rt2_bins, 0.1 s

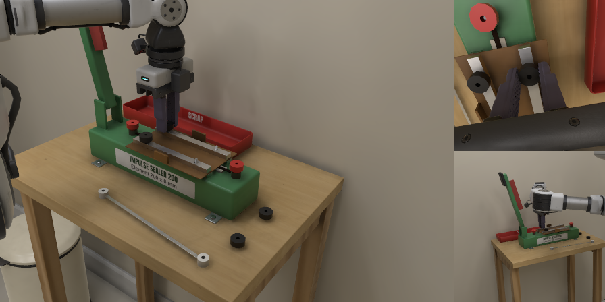R 747 104 97, 0 0 -100, 99 -13 0, 23. Base. Camera 76 -327 487, 79 36 -49, 43 -90 5

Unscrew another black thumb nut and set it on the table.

0 128 128 128 128 129 168 255 128 128 128
